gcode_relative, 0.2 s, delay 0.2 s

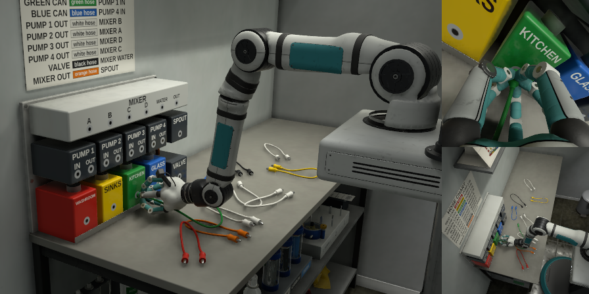R 758 -57 55, 97 1 -24, -6 -95 -30, 10, tips 0 -12 143, 9 -3 140, 7 9 141, -8 13 143, -15 -6 144. Base. Camera -96 1097 641, 44 -85 -29, -88 -47 3

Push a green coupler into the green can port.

G91 G1 X4.2 Y0.1 Z0.9 A0.0 B0.0 C0.0 S6.0
